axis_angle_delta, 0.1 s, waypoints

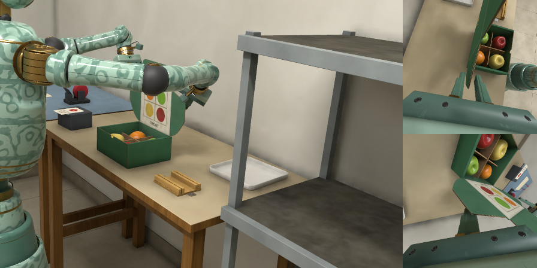R 619 -270 1033, 25 64 -72, -55 71 44, 0. L 629 70 1047, -5 -48 -88, -100 8 1, 22. Base. Camera -592 -1501 1472, 69 65 -30, 70 -71 8

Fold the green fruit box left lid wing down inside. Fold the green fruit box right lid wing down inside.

right position: 0.0 -0.1 0.0; rotation: -0.12 0.26 0.96 0.7
left position: 0.0 0.0 0.0; rotation: 0.68 -0.74 0.01 0.6; gripper: 0.0
base: -0.1 0.0 0.0
